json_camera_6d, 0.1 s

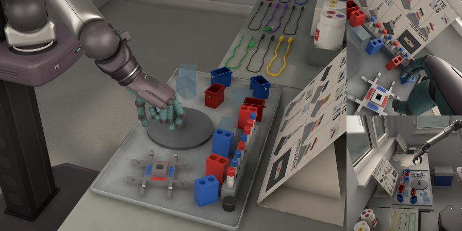R -33 16 1028, 1 81 58, 99 6 -10, 46, tips 15 16 124, 23 77 125, 6 77 125, -10 40 66, -22 39 60. Base. Camera 778, -1 -82 -58
{"arm": {"position": [-0.033, 0.016, 1.028], "rotation": [0.122, -0.577, 0.807, 0.992, 0.064, -0.104], "gripper": 0.046, "thumb": [0.015, 0.016, 0.124], "index": [0.023, 0.077, 0.125], "middle": [0.006, 0.077, 0.125], "ring": [-0.010, 0.040, 0.066], "little": [-0.022, 0.039, 0.060]}, "base": [0.000, 0.000, 0.000]}

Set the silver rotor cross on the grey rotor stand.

{"arm": {"position": [-0.032, 0.038, 1.044], "rotation": [0.123, -0.577, 0.807, 0.992, 0.064, -0.105], "gripper": 0.046, "thumb": [0.015, 0.016, 0.124], "index": [0.023, 0.078, 0.125], "middle": [0.006, 0.077, 0.125], "ring": [-0.010, 0.040, 0.067], "little": [-0.021, 0.039, 0.060]}, "base": [0.000, 0.000, 0.000]}
